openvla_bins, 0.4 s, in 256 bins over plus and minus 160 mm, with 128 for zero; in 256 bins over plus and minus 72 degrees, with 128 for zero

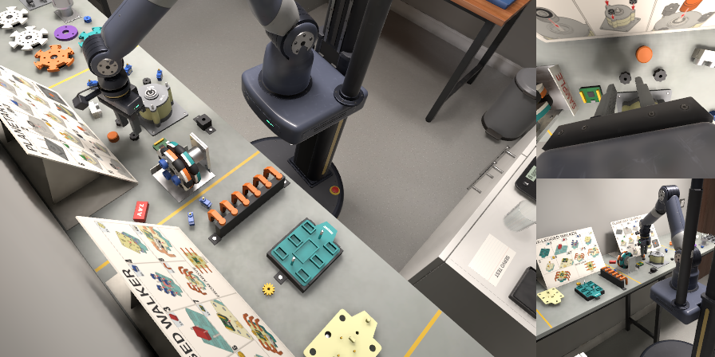R -361 -139 951, -6 53 84, -83 -49 25, 36. Base. Camera 1669, 6 -54 -84

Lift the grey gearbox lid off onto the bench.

138 95 110 128 131 132 128 128 128 128
